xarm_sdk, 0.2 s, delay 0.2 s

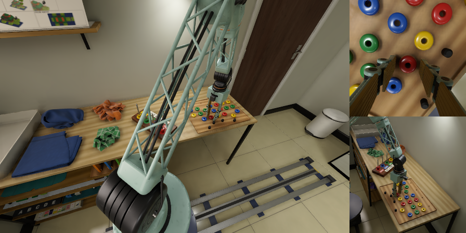R -545 -474 36, 0 0 -100, -42 91 0, 54. Base. Head -108 44. Camera -46 131 727, -22 -69 -69, -95 31 0
arm.set_servo_cartesian([-545.2, -473.9, 36.4, 179.8, 0.1, -155.2])
arm.set_gripper_position(261)
base.move(0.0, 0.0, 0.0)
head.move(-107.9, 43.9)

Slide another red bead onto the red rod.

arm.set_servo_cartesian([-545.3, -474.0, 32.7, 179.8, -0.1, -155.2])
base.move(0.1, 0.0, 0.0)
